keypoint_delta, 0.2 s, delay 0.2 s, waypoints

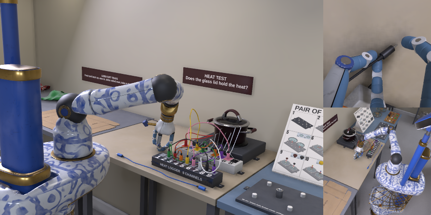R 19 569 1508, -14 97 20, 47 -11 87, 31, tips 0 -9 147, 47 24 147, -8 4 147. Base. Camera 590, 1 24 97, 100 -4 0

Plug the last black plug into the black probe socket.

R524511464454466584454449569t500500500i494499500m500500500 B500500500
